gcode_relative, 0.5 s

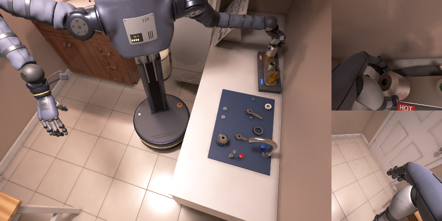R 351 -409 323, 0 0 -100, 100 0 0, 96, tips 15 -12 123, 21 106 124, 4 106 125, -13 107 122, -28 104 102. L 36 784 122, -2 1 -100, 10 -100 -1, 47, tips 16 -15 124, 24 -78 125, 7 -77 125, -10 -42 56, -22 -42 51. Base. Camera 800 0 1011, -49 3 -87, 21 97 -8

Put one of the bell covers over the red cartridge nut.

T2 G91 G1 X-0.5 Y-0.1 Z-8.7 A0.0 B0.0 C0.0 S32.3
T2 M100 (thumb) -1.5 0.9 0.0
